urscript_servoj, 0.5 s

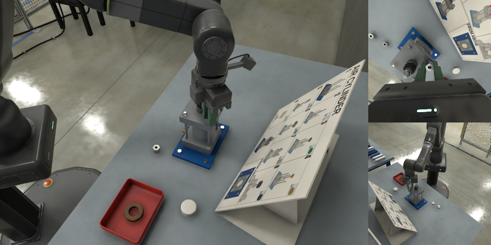R joints 12 48 61 0 71 -22, 645 -190 162, 0 0 -100, 18 -98 0, 18. Torso joints 442. Base. Camera 501 -616 660, 12 64 -76, 97 -23 -4
servoj([0.2065, 0.8298, 1.0698, -0.0019, 1.2376, -0.3844])
rq_move(213)
set_torso([0.442])
set_base([0.000, 0.000, 0.0000])

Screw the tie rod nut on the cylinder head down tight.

servoj([0.2052, 0.8300, 1.0698, -0.0026, 1.2409, 0.7693])
rq_move(255)
set_base([0.000, 0.000, -0.0005])
